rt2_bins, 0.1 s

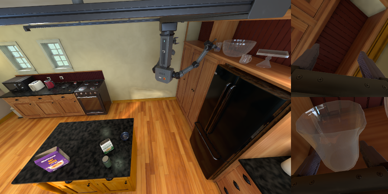R 423 -672 990, 62 -67 -40, -74 -68 0, 94. L 604 72 1050, 89 -45 3, 15 38 91, 94. Base. Camera -1631 -891 1367, 61 53 -59, 63 -78 -5

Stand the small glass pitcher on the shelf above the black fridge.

0 122 135 130 127 126 128 0 128 128 128 128 128 128 0 128 128 128
